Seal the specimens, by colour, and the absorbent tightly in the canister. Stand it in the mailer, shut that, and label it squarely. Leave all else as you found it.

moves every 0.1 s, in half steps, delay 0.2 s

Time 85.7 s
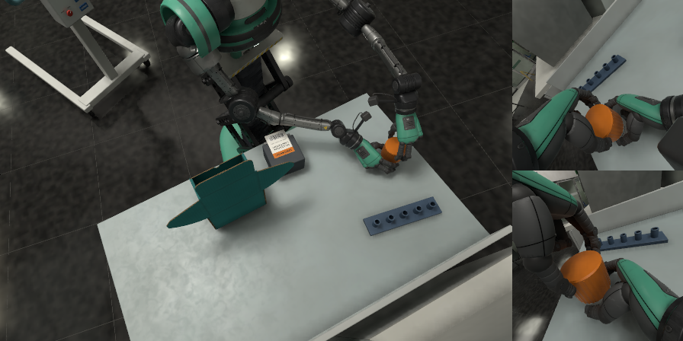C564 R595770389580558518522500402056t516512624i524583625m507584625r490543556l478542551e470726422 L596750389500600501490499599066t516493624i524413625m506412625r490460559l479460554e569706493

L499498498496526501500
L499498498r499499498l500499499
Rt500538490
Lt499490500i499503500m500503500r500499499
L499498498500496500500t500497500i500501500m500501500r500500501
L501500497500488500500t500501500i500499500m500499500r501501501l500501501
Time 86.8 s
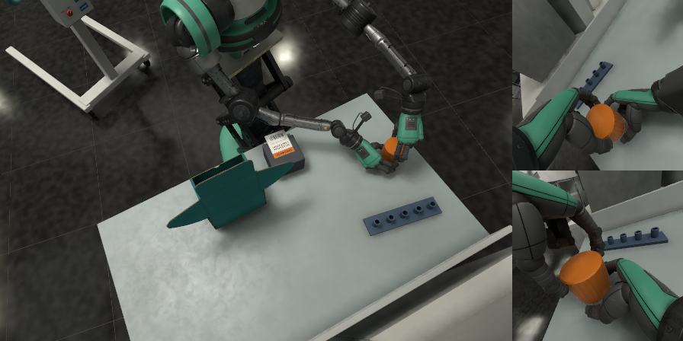C564 R595770389580557518522500403056t514512624i524583625m507584625r490543556l478542551e470727422 L596750389500600501498499600071t516496624i524412625m506410625r491460558l478460553e569704492

L497500497499406498500i500497500r499499505
L499500498502406499500t499500500r499500504l500500503e472500461
L500500500502406499500r500501503l500500503
L500498500501406497500r500500502l500500502
L500500500501412497500r500500502l500500502
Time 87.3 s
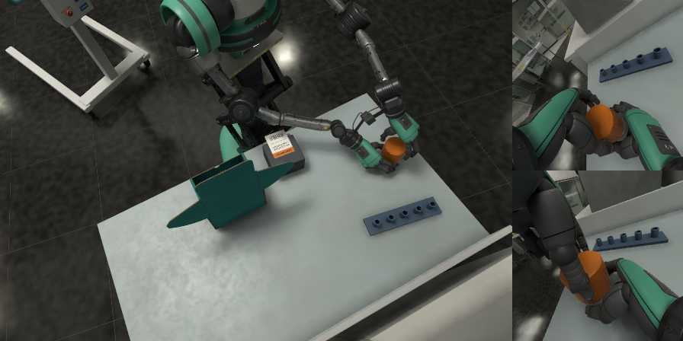C564 R595770389580557518522500403056t514512624i524583625m507584625r490543556l478542551e470727422 L596750389499600500425500566080t516501624i524406625m506406625r490460562l479460556e565709490

Rt503538490i499480497 L500498500502442499500r500500502
L499498503502476499500r500500502
hold
hold
L500502500502496499500t500496500i500503500m500503500
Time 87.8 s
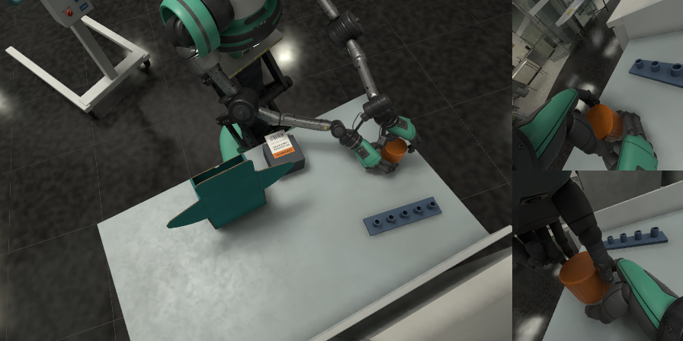C564 R595770389580557518522500403056t515512624i525583625m507584625r490543556l478542551e470726422 L596750389500600499401500512080t515501624i524406625m506406625r490460565l478460559e557705478

L499502498502490499500t500494500i500505500m500505500
L497500499500488500500t500494500i500505500
L500498500500496500500t500494500i500505500m500505500
L500500500501532502500t500494500i500505500m500500499
L500500500501574502500t500498500i500501500m500501500e544524563
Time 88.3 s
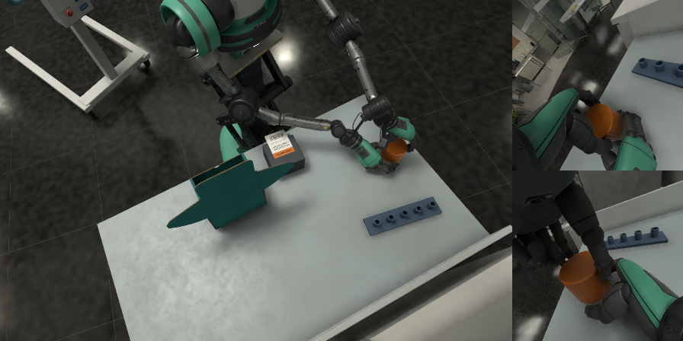C564 R595770389580557518522500403056t515512624i525583625m507584625r490543556l478542551e470726422 L596750389500600500400500507070t515495624i524411625m506410626r490460566l478460559e556704476

L501500502498596501500t500494500i499502500m500503499r500500499
L501500502498600501500t500489500i499504500m500506500r500500497l500500498
L501500502499602503500t500487500i500505500l501500497
L500500500499602503500t499486500i500506500m500506500r500500497
L500500500498602501500i500506500r500500497l501499498
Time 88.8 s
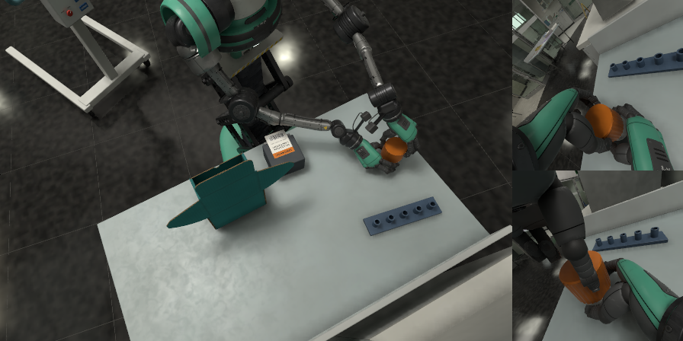C564 R595770389580558518522500402056t515512624i525583625m507584625r490543556l478542551e470727422 L596750389500600500421500561067t516494624i523412625m506411625r490460565l478460559e565708489

L502498499498600501500r500500497l501500498
L502498499499600503500r500500497l500500498
L501498497499594503500
L499498498496562501500r500499497l500500498
L497498497496526501500
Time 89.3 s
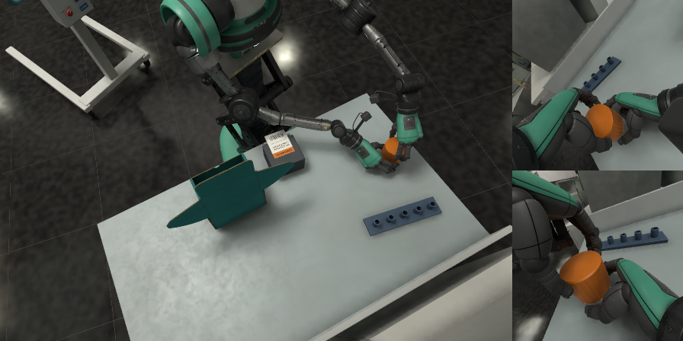C564 R595770389580558518522500402056t515512624i525583625m507584625r490543556l478542551e470726422 L596750389500600501498499600066t516494624i524413625m506412625r490460560l479460555e569704492

Ll500499498
hold
Lt499489500i500503500m500504500r500499499
L499498498500496500500t499496500i500501500m500501500r500499500l500501500
L501498497500486500500t500501500i500499500m500499500r500500501l500501501
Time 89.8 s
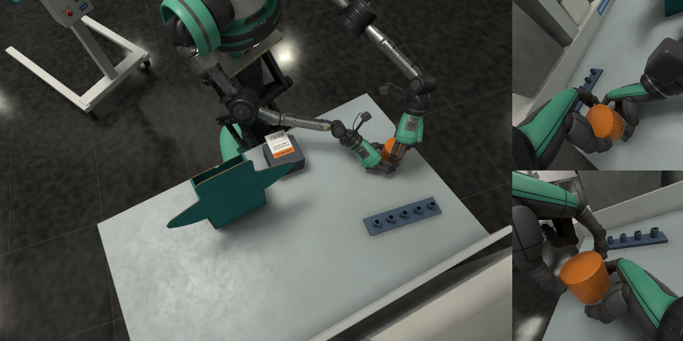C564 R595770389580558518522500402056t516512624i525583625m507584625r490543556l478542551e470726422 L596750389500600500526500597066t516494624i524414625m506412625r490459557l478459552e568701487

L502498499500456500500t500501500r500501501
L500498500500426500500t500501500i500498500m500498500
L496500501500410500500t500501500i500497500m500497500
L497500499500408500500t500504500i500494500m500494500r500500501l501500501e499516517
L497500499500406500500t500504500m500496500r500500502l500500503
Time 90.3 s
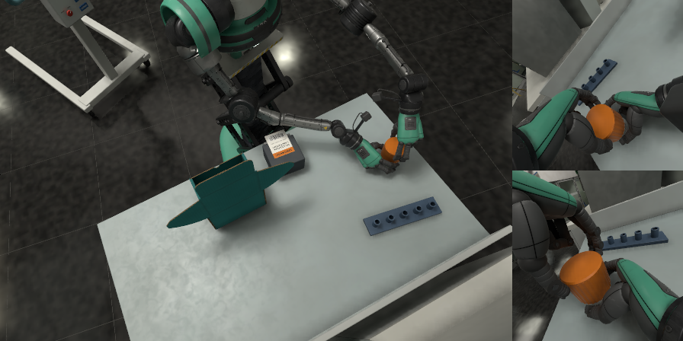C564 R595770389580558518522500403056t515512624i525583625m507584625r490543556l478542551e470726422 L596750389500600500489500599071t515497624i524412625m506411625r491460558l478460553e570704492

L499500498499406498500t500502500r499499505l500500503
L499500498499406498500r499500504l500500503
L500500500502406499500l500500503
Rt504538490i497480497 L500498500502404499500r500500502
L498498501502412499500r500500502
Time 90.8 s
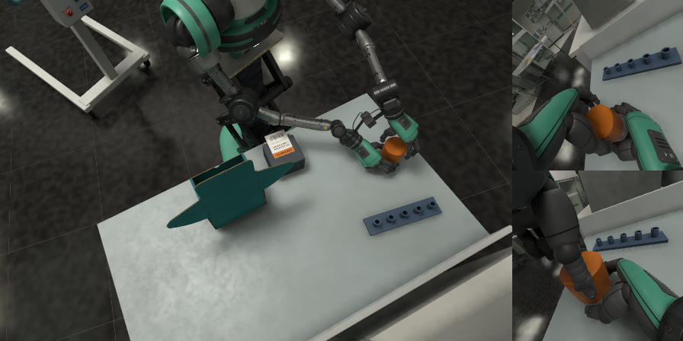C564 R595770389580558518522500403056t515512624i525583625m507584625r490543556l478542551e470727422 L596750389500600499419500559079t515500624i524406625m506406625r490460562l478460556e566708490

L498500501502444499500r500500502l501500501
L498500501502476499500r500500502
hold
Ll500501501
Lt500496500i499503500m500503500
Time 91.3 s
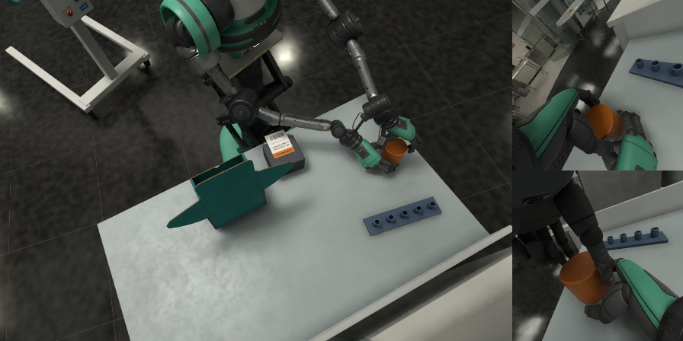C564 R595770389580558518522500403056t516512624i524583625m507584625r490543556l478542551e470727422 L596750389500600499401500512079t515500624i524406625m506406625r490460565l479460559e558705477

L500500500500496500500t500494500i499505500m500505500
L500500500500492500500i500505500
L500500500500488500500t500495500i500505500m500505500
L500500500500494500500t500495500i500505500m500505500
L500500500500524500500t500499500i500501500m500501500e518504522
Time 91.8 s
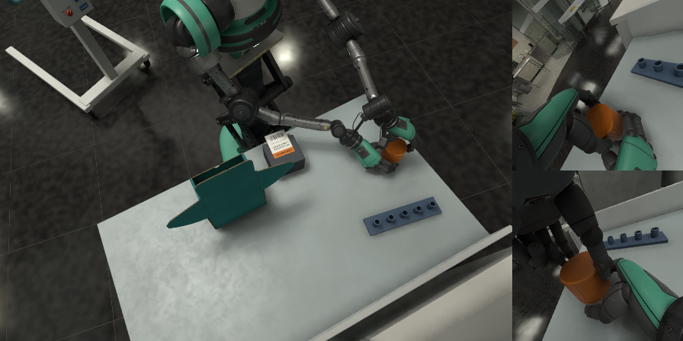C564 R595770389580558518522500403056t516512624i524583625m507584625r490543556l478542551e470727422 L596750389500600500400500508069t515495624i524411625m506410625r490460566l478461560e557705477

L500500500500552500500t500495500i500502500m500502499
L499500503500542500500t500490500i500504500m500504499r500500497l501499498
L499500503500518500500t500487500i500506500m500505499
Lt499488500r500500497l501499497
Lt499487500i499507500m500507500r500500497
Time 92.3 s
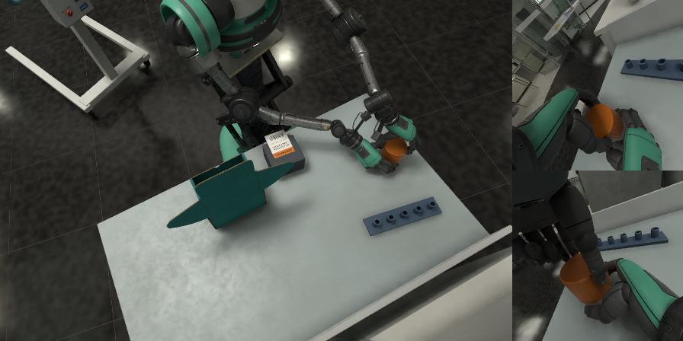C564 R595770389580558518522500402056t516512624i524583625m507584625r490543556l478542551e470726422 L596750389500600500405500531066t516493624i524412625m506411625r490460564l479461558e560706482

L500500500l501500498
Lr500500497l500500498
Rt502538490 L501500502500498500500t500494500i500504500m500503500r500500499l500500499
L500500500500494500500t500500499i501500500m500500499r500500501l500500501
L500500500500488500500t500501500i500499500m500499500
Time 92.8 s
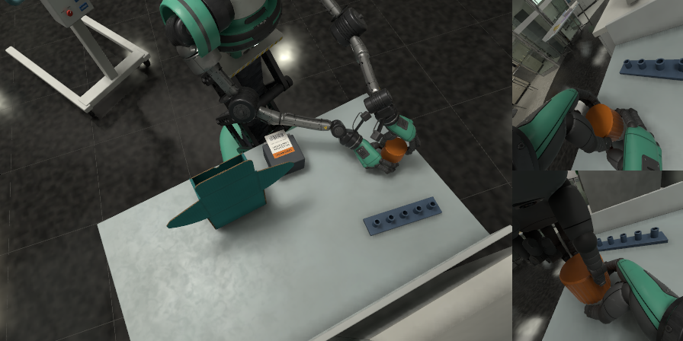C564 R595770389580558518522500402056t516512624i524583625m507584625r490543556l478542551e470726422 L596750389500600500405500531066t515493625i524413625m506412625r490460560l479460555e561706482

L500500500500482500500t500501500i500498500m500498500
L500498500500482500500t500502500i500497500m500498500
Lt501502500i500497500m500497500
Lt500505500i500495500m500496500r500500502l500500501
Lm500498500l500500502
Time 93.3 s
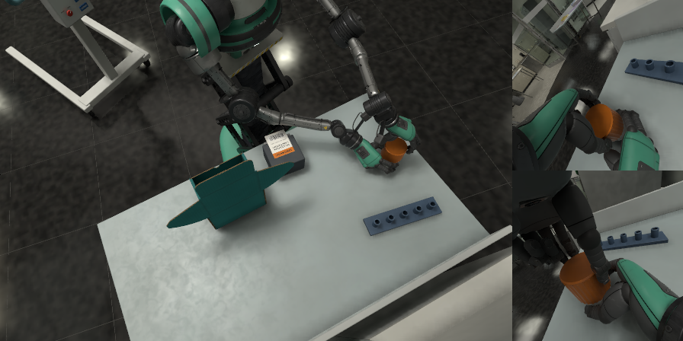C564 R595770389580557518522500403056t515512624i524583625m507584625r490543556l478542551e470726422 L596750389500600500402500520071t515496624i524410625m506409625r490460562l479460556e559705479

Li500498500m500499500r500500502
L500500500500498500500t500494500i500506500m500505500r500500503l501501503
L500500500500492500500t500494500
L500500500500488500500t500494500i500506500m500505500
L500500500500488500500t500495500i500506500m500505500
L500500500500514500500t500499500i499501500m500501500
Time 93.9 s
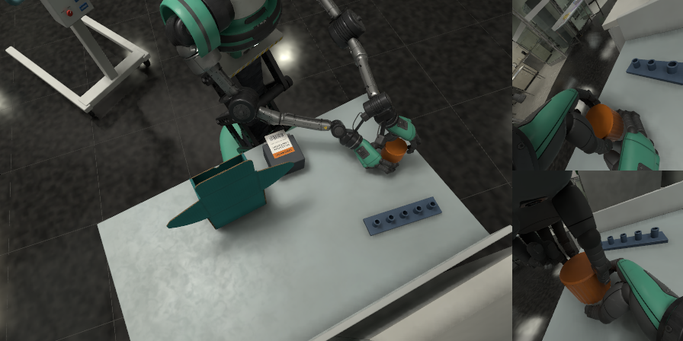C564 R595770389580558518522500402056t515512624i524583625m507584625r490543556l478542551e470726422 L596750389500600500401500517070t515495624i524411625m506410625r490460566l479461560e558705479

L500500500500556500500t501484499i499508500m500507499r500500498l500500498
L501500502500588500500t502467496i499515500m500515498r500500497l500500497
L501500502501600502500t503456491i499522498m500520496r500500497e551510572
L500500500499604503500r500500497l501500497
L500500500499604503500t503456489i498523497m500521495r500500497
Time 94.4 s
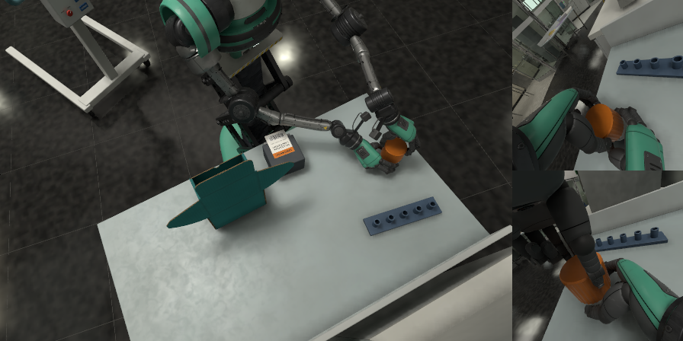C564 R595770389580557518522500402056t516512624i524583625m507584625r490543556l478542551e470726422 L596750389500600500411500545065t515493624i524414625m506412625r490460564l479461558e562707485

L502500499498602501500m500521496r500500497l501499498
L502500499498600501500t501456489r500500497l500500498
Rt500538490i499480497m499482497 L499498498496582501500
L499498498496546501500t496457489r500499497l500500498
L497498499498518501500
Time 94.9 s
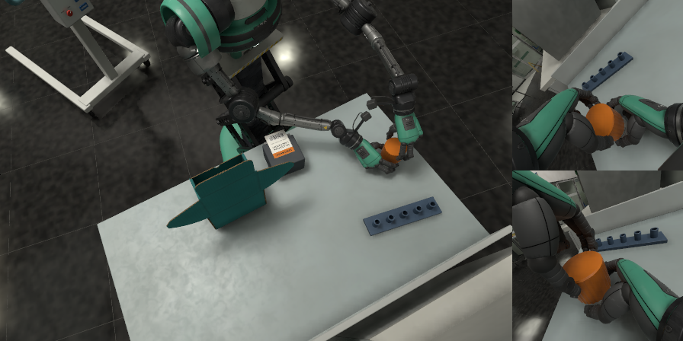C564 R595770389580558518522500402056t517512624i524583625m506584625r490543556l478542551e470727422 L596750389501600501480499598063t520492625i524414625m505414625r490460560l479460555e570705494

L497498499t489456489l500499498
hold
Lt487456489r499499499l500499499
Rt498538490 L500500500498512501500
L498500501498532501500t486456488i500523497m503519496r500499499l500499499
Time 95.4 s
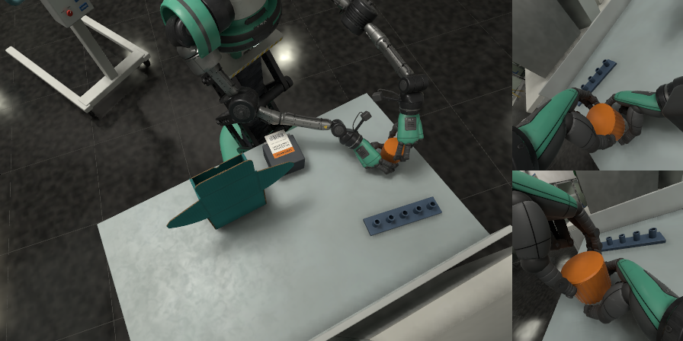C564 R595770389580558516520500402055t517512624i524582625m505583625r490543556l478542551e470727423 L596750389500600501499499600063t524492625i523414625m504415625r490459557l479460552e570703492

L498498501498538501500t485456488r500498499
L497498499498526501500
Rt495537489m502483497 Lt484456488l500499500
L501502502
Li500521498
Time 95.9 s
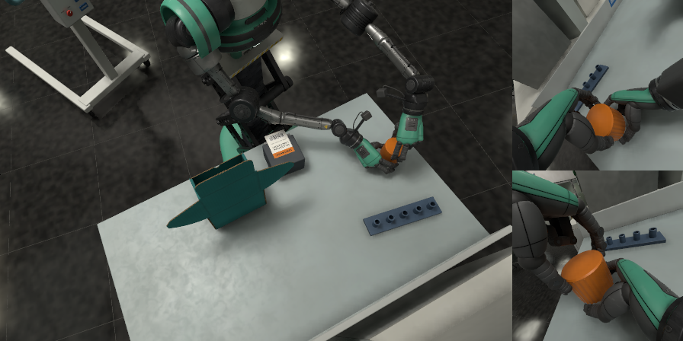C564 R595770389580557516520500402052t519514624i523580625m505583625r490543556l478542551e471727423 L596750389500600500515500599064t519493624i524414625m506414625r490457556l478459551e569702489

Lt495475497i500512499m501511498
Rt493535490i499483498m500482497 L503502501499500498500t500498500i500501500m500501500
L501504502499480498500t500501500i500499500m500499500
L501504502502444499500t498501500i500498500m500498500
L501502504502414499500t497500500i500497500m500497500
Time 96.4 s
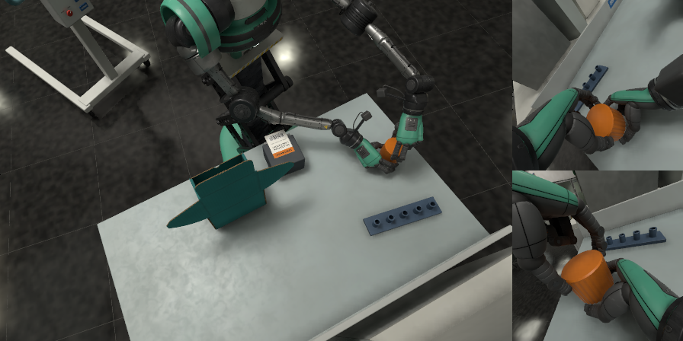C564 R595770389580557517520500402052t517515624i524580625m506583625r490543556l478542551e471727423 L596750389500600500515500599065t521494624i524414625m506414625r490457556l478458551e569702489

L503498501500398500500t499500500i500497500m500497500
L499498498499394498500t499506500i500493500m500492500r500501502l501502502
L499500496499390498500t499506500i500493500r500502506l500501502
L499500496499388498500t498503500i500497500m500496500r500501504l500501504
Rt500536490i499485498m500481496 L500498500499386498500t498499500m500501500r500502506l500501503
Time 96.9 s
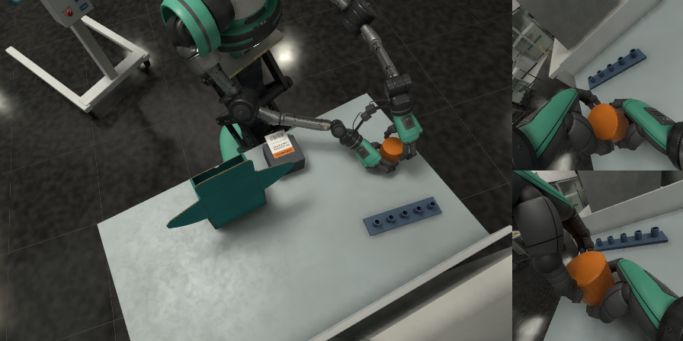C564 R595770389580557519522501402052t513515624i524580625m507584626r490544556l478542551e470727422 L596750389499600501447499584077t517501624i524409625m506409625r490457556l478458551e569707493

L501496502501396497500t499497500r500501505l501502504
L501498502501434497500t500497500r500502503l501501503
Lr500500502l501501503
Rt501536490i498485498
L501500502t500498501l500500502
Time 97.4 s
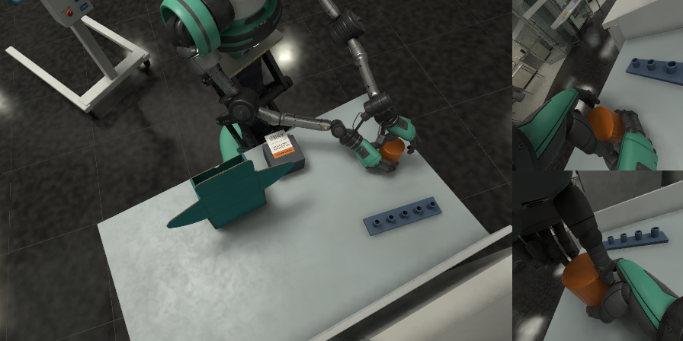C564 R595770389580557519522500403052t513514624i525579625m508584626r490544556l478542551e470727422 L596750389499600500401499515081t515502624i524406625m506406625r490460565l478461557e558705478

L500500500499498498500i500504500m500503500r500500501
L498500501499494498500t500498500i500506500m500505500
Rt502536490m498481496 L498500501502490499500t500501500
L496500501500488500500t500501500i500505500m501505500
L496500499500498500500i500505500m501505500
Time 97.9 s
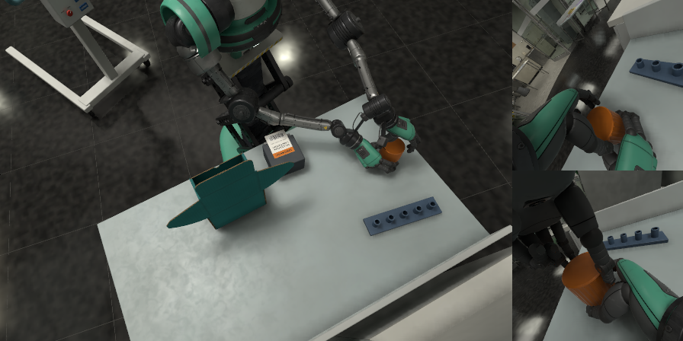C564 R595770389580557519522500403052t513514624i525579625m508583626r490544556l478542551e470727422 L596750389500600499401500511077t515501625i524410625m506409625r490460566l478461560e557705477

L498500501500540500500i500506500m500505500
L501500502501582502500i500505500m500505500
Rt503536490i498485498 L501502504501604502500i500505500m500499500
L499500503498598501500t500494500i499502500m500502499r500500499e543508568
L497498499498562501500t501479500i499509499m500509498r500500497l501499498
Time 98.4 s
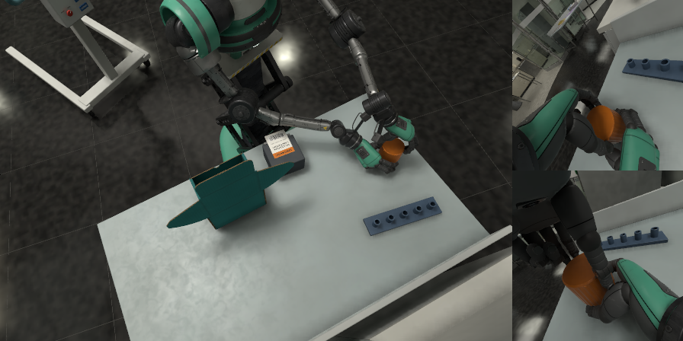C564 R595770389580557518522500402052t514514624i525579625m507583626r490544556l478542551e470727422 L595750389500600500406500533070t515501625i524417625m506416626r490460566l478461560e561707483

Lt501464498i499518498m499517496
Lt501459495i499523496m499519495r500500497l501500497
L498498501498502501500r500500497l500500498
Lt501458493i498525496m500520495r500500497l500500498
Lr500500497l500500498
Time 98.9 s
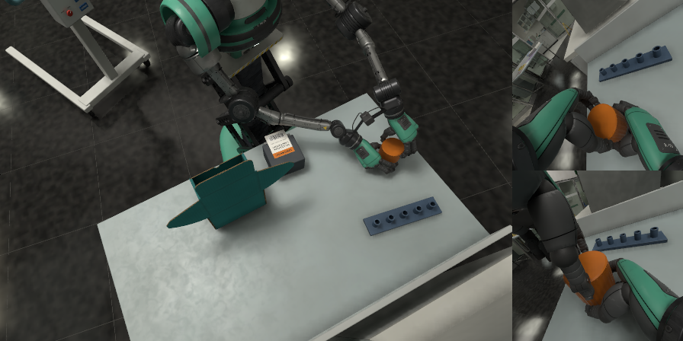C564 R595770389580557518522500402052t515514624i524579625m506583626r490544556l478542551e470726422 L595750389500600500430500572064t516497625i523417625m505419625r490460563l479460557e566708491

L500500500500508500500t500458493r500500497l500499498
L499500498500542500500
L500498500500570500500r500499497l500499498
L500498500500554500500t496459493m501519495l500499498
L501500502498524501500t488459493i500526496l500499498
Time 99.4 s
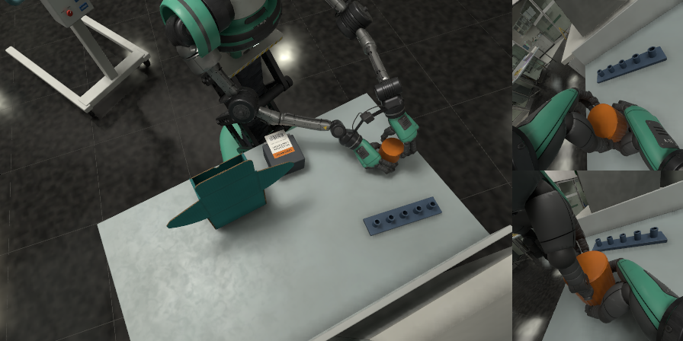C564 R595770389580557518522500402052t516514624i524579625m506583625r490544556l478542551e470726422 L595750389500600500439500579063t519496625i522417625m505420625r490460559l479460554e567708493

Lt484459492i501526495m502517495r499499499l500499498
Rt497536490 L496500501t482459492
Lt487470497i500519498m501512497r500499500
Lt496491501i500505500m500504500r501500500l500500501
Lt501500500i499499500m499500500
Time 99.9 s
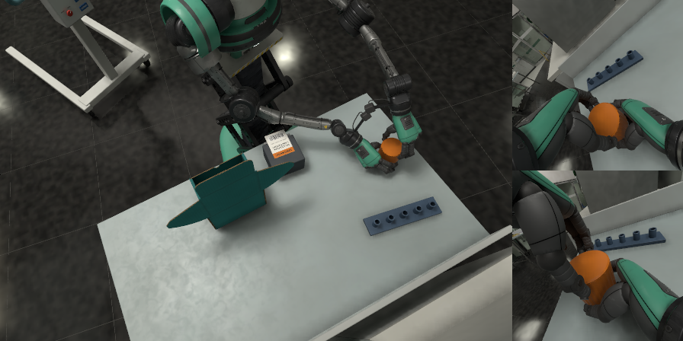C564 R595770389580557516520499402051t518514624i523579625m506582625r490544555l478542551e471727423 L595750389500600500458500591063t526496625i522417625m505421625r490459556l478458551e569707495

Rt495536490 Lt501501500i500499500m500499500r500501500
Lt500501500i500498500m500498500
Lt499502500i500498500m500498500
Lt497506500i501492500m501492500r500501502l500501501
Lt493508500i502490500m502483500r500502503l501503503
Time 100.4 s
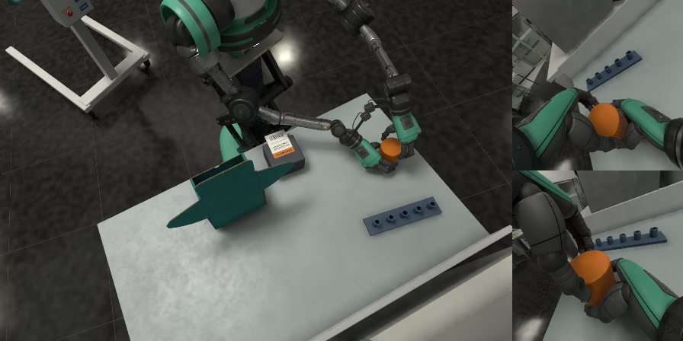C564 R595770389580557518521500402051t517514624i524579625m507582625r490544556l478542551e470726423 L595750389500600500459500591067t527499625i521414625m504419625r490459557l478458552e569707495

Lt492504500m502487500r500500505l501501503
Lt493500500m501494500r500500504l500500502
Lt495497500i501500500l500500502
Li501500500r500500502
Lr500500502l500500502
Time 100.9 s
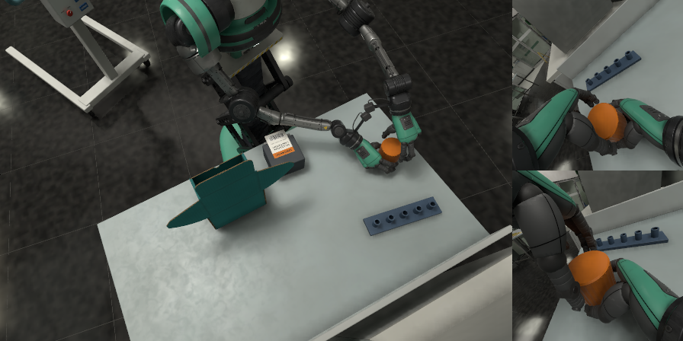C564 R595770389580557518522500402051t517514624i524578625m507582625r490544556l478542551e470726422 L595750389500600499460500591087t519505625i523404625m506403625r491460561l478460555e569707495

Rt495536490 Lr500500502l500500502
Lt499500500r500500502
Lr500500502l501501502
hold
Rt496526494i500491499m500487497 L497498499t500498500i500503500m501503500
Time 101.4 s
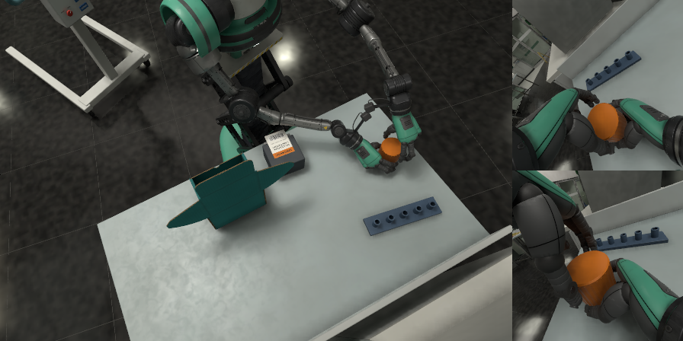C564 R595770389580557518522500403051t516514624i524578625m507582626r490544556l478542551e470726422 L595750389500600499460500591084t516503625i524404626m506404625r491460564l478460558e569707495

Rt498508499i500497500m500496499 L491498499t500496500i500504500m501505500
Rt500499500i500501500m500501500 L487500498i500504500m500505500
Ri500502500m500502500 Lt500497500i500504500m500505500
Rt500499500i500502500m500502500 L496500499t500497500i500504500m500505500
Rt500499500i500502500m500502500 Lt500497500i500504500m500505500
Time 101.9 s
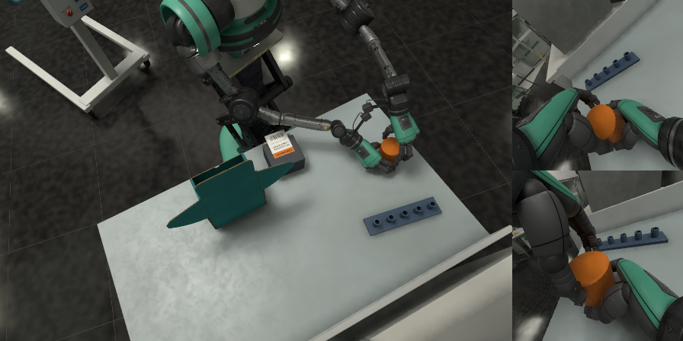C564 R595770389580558518522500402055t517511624i524579625m507583626r490544556l478542551e470726422 L593750389500600499460501591076t515499625i524408625m506409625r491460566l479461559e569708495

Rt499494500i500506500m500506500r500499502l500499501 Lt500497500i500504500m500505500
Rt499489500i499512500m500511500r500500504l500499504 L500498500t500497500i500505500m500501500
Rt499489500i500512500m500511500r500499503l500499503 Lt500502500i500505500
Rt499494500i500507500m499505500r500498506l501499505 Li500505500
Rm499500500r500499504 Lt500493500i500502500m500504500
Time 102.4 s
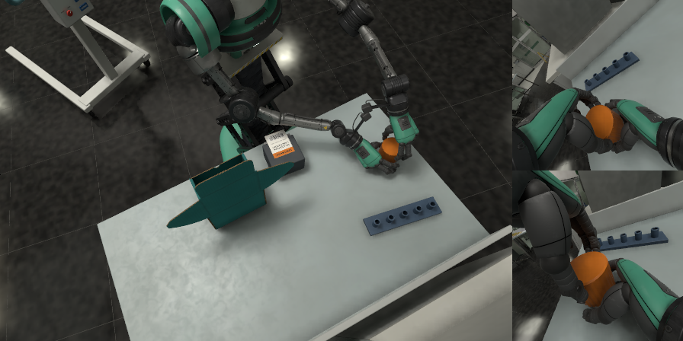C564 R595770389580557518522500403074t516502624i524590625m507593626r490543559l478541553e470726422 L593750389500600499460500591068t515497625i524414625m506413625r491460566l479461559e569708495

Rr499500503l500500503 Lt501480500i500505500m500508499r500499498l500500498
Rt500501500r499500502l500500502 Lt502471498i499510499m500512498r500500497
Li499512499m500513498l501500497
R495494497 L500498500t502473497i499513499m500514497r500500497
R475478494r500499501l501500501 L500490500r500500497l501499498
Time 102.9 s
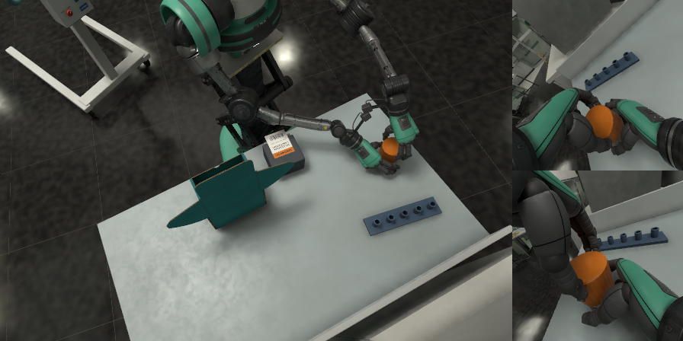C564 R595770389580557518522500402080t515499624i524594625m506595626r490542564l478540558e470726422 L593750389500600499460500591065t515495625i524416625m506414625r491460564l479461557e569708495

R452460488 L500480500l500500498
R439452487r500499501l501499501 L497464499r499500497l500500498
R433450495r500499501 L498452501
R418462521e410524483 L500424500i499513499r500499497l500499498
R402474547e394528499 L500414500
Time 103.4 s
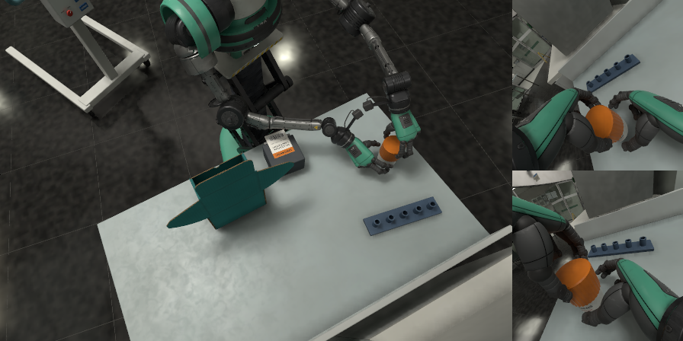C564 R586762386580558518522500402080t515499624i524594625m506595626r490540565l479539560e460730418 L593746388500600499460500591064t516494625i524416625m507414625r490460560l479461554e569707495

R392480561e388526512 L498438501
R390478562e389516516 L499476503502500499500r499499499l500499499
R389476558e389506516
R391468547501500497500e392494510 L491494499500502500500
R396450517e400478491 L458472499500508500500r500499499l500499499
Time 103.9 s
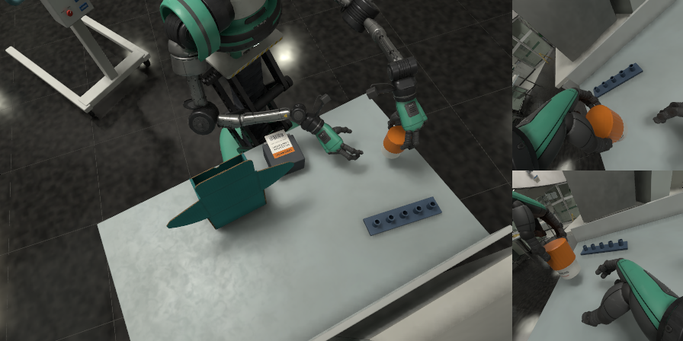C564 R560755399579558518522500403080t515500624i524594625m506595626r490540566l479539560e434735417 L593733389500600500460500591064t516494625i524416625m507415625r490459557l479459552e572702493

R408432488e412462468 L425450502500512500500
R425420457500500500500e432450449 L406436502500516500500
R443414435e448440439 L403436500500516500500
R453408423e458434436 L403438500500518500500
R461404427e463430439 L406438502501518502500
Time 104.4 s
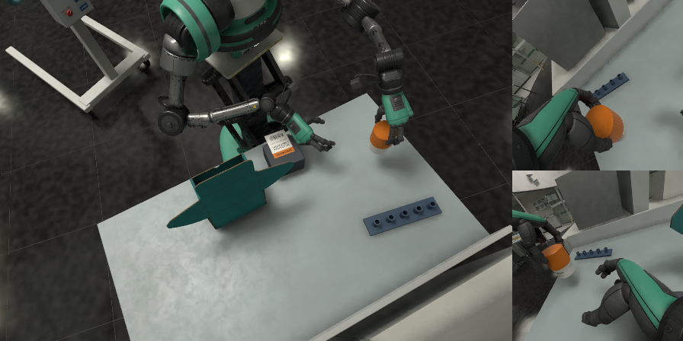C564 R536740398580557518522500402080t515500624i524594625m506595626r490540566l479539560e410729413 L578723389500600500468501595064t516494625i524416625m507415625r490458556l478458551e572702493

R466398442 L404438502501516502500
R475388456 L404434502501516502500e491476467
R489384466 L404436502500516500500e490474463
R503382465 L414442501500516500500e489474466
R513386456 L448466501e490486476
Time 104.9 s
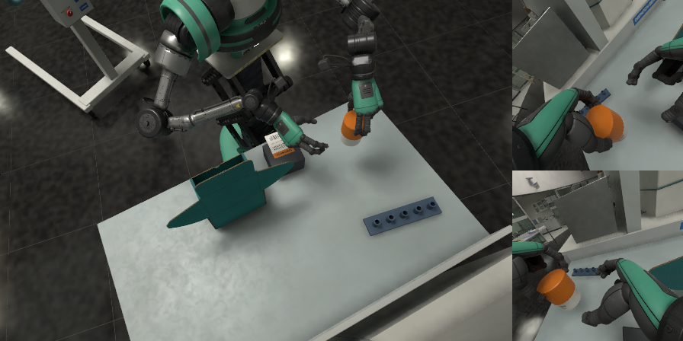C564 R528713382580557518522500402080t515500624i524594625m506595626r490540566l479539560e402712398 L553707389500600500482500598064t516494625i524416625m507415625r490458556l478458551e570698487

R516386446
R517390442 L500498500
R518390441
R516390440500500500500
R514390441
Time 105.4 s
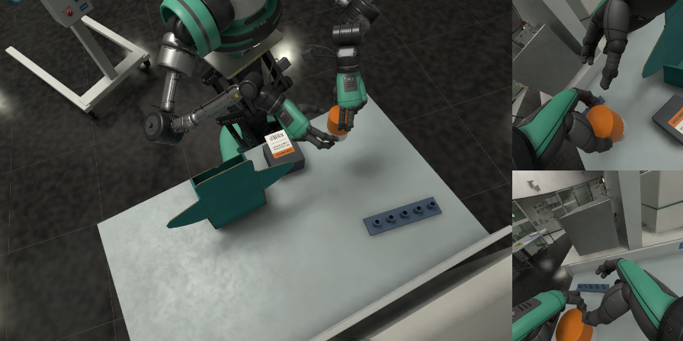C564 R531684369580557518522500403080t515500624i524594625m506595626r490540566l479539560e413703387 L544701389500600500488500599064t516494625i524416625m507415625r490458556l478458551e568695482

R514390441
R514402447
R510438467
hold
hold
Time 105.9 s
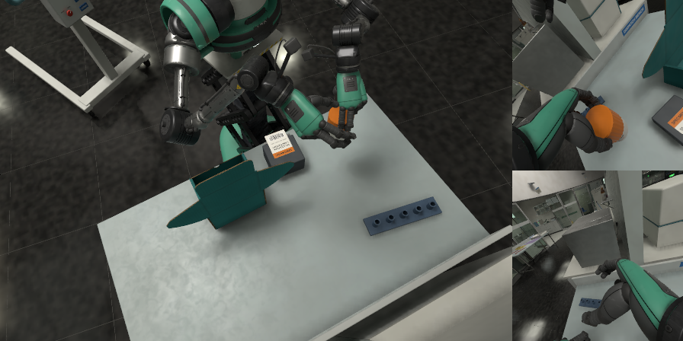C564 R535657355580557519523500403080t515500624i524594625m506595626r490540566l479539560e430692379 L544701389500600500488500599064t516494625i524416625m507415625r490458556l478458551e568695482

hold
hold
hold
B498497500
B494493500
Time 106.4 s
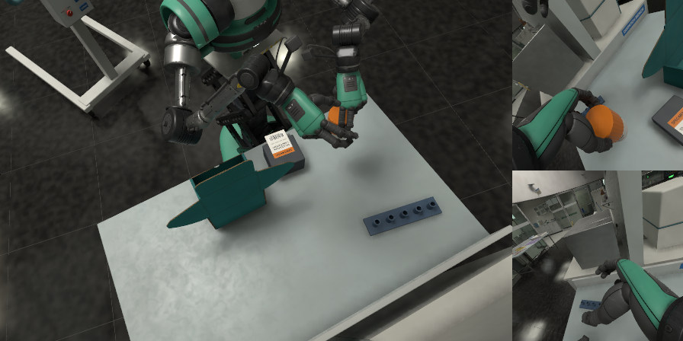C564 R535656354580557518522500403080t515500624i524594625m506595626r490540566l479539560e432690379 L544701389500600500488500599064t516494625i524416625m507415625r490458556l478458551e568695482

B490487500
R490496501500500500500 B486481500
B482476499
B478472499
B476468499
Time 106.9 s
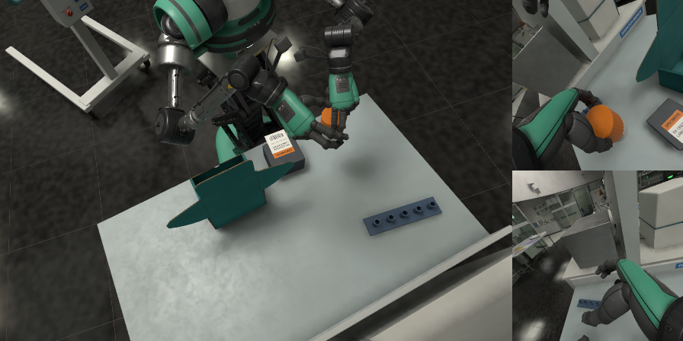C564 R528656354580557518522500402080t515500624i524594625m506595626r490540566l479539560e426690378 L537701388500600500488500599064t516494625i524416625m507415625r490458556l478458551e562695482

L499498503 B474464500
B471462500
B469460500
B469459499
B469458499
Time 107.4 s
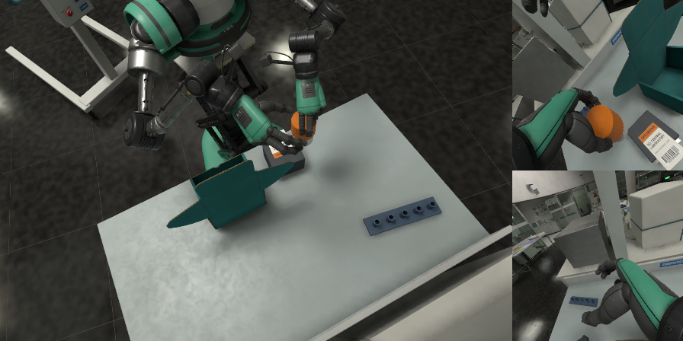C564 R505656351580557518522500402080t515500624i524594625m506595626r490540566l479539560e405690376 L514701386500600500488500599064t516494625i524416625m507415625r490458556l478458551e541695479

R500500500 B469459499
B469460500
B471462499
B473464499
B476468499
